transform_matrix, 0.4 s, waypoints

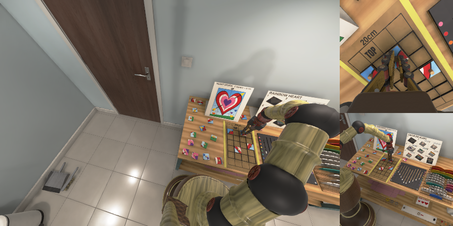R 635 -218 39, -1 0 -100, -48 -87 0, 8. Base. Camera 46 215 902, 52 21 -83, 36 -93 0
matrix: 0.874 -0.485 -0.008 0.635 -0.485 -0.875 0.003 -0.218 -0.008 0.001 -1.000 0.039; gripper: 0.008
base: 0.000 0.000 0.000

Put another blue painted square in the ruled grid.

matrix: 0.870 -0.493 -0.001 0.633 -0.493 -0.870 0.007 -0.218 -0.004 -0.006 -1.000 0.028; gripper: 0.000
